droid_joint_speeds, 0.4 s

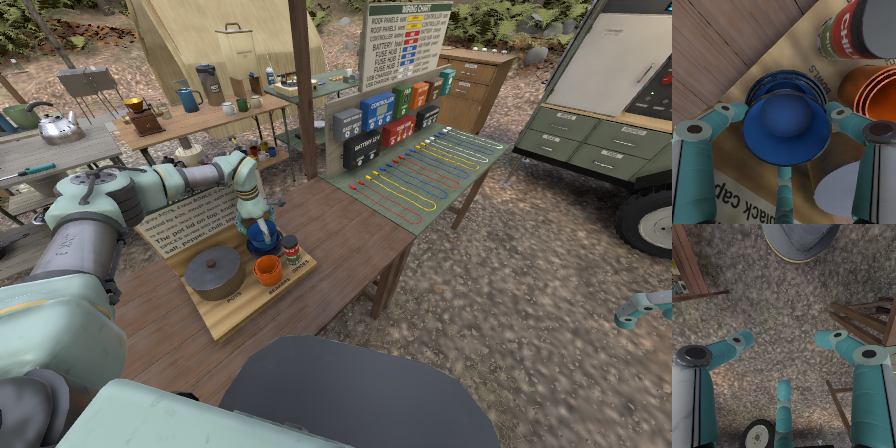R joints 144 -9 121 127 33 59 57, 312 -410 347, 0 0 -100, 94 34 0, 77, tips 0 -47 147, 41 24 146, -40 23 146. L joints 84 48 -101 73 -115 88 -134, 563 383 114, 0 0 -100, -68 -73 0, 93, tips 0 58 146, 46 -25 147, -46 -26 147. Torso joints 416. Base. Head 13 45. Camera 105 19 674, 69 15 -71, 22 -98 0

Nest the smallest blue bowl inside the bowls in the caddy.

[0.00, 0.00, 0.00, 0.00, 0.00, 0.00, 0.00, 0.45, 0.000, 0.000, 0.000, 0.000, 0.000, 0.000, 0.000, 0.000, 0.000, -0.12, -0.04, 0.01, -0.08, 0.01, -0.12, 0.02, 0.45, 0.000, 0.000, 0.000, 0.000, 0.000, 0.000, 0.000, 0.000, 0.000, 0.000, 0.000, 0.000, 0.000, 0.00, 0.00]
